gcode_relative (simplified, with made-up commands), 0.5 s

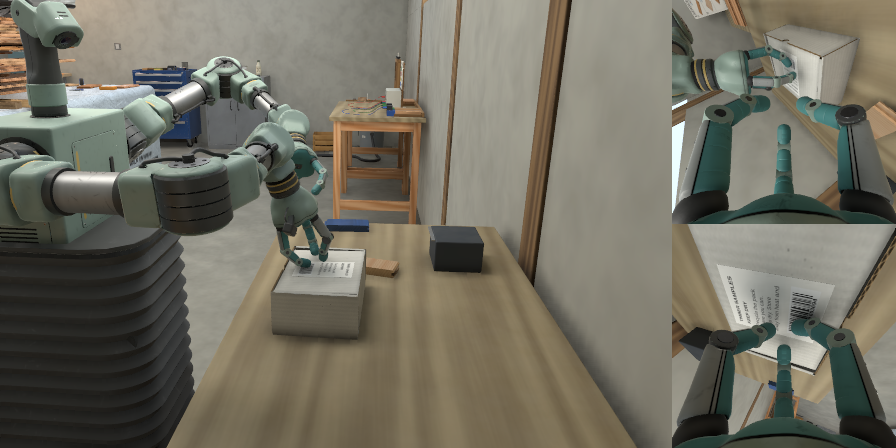R 518 17 104, 32 21 -92, -86 47 -19, 24, tips 0 -20 146, 20 7 147, -17 10 147. L 478 161 191, 23 -86 -46, -30 39 -87, 36, tips 0 25 146, 23 -13 146, -23 -13 146. Base. Camera 637 -989 503, -7 95 -31, 100 8 1

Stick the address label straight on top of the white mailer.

T1 G91 G1 X19.8 Y-25.4 Z0.4 A0.0 B0.0 C0.0 S34.6
T1 M100 (index) -2.0 3.1 -0.2
T2 G91 G1 X-0.5 Y10.8 Z3.5 A1.0 B0.7 C-1.4 S35.8
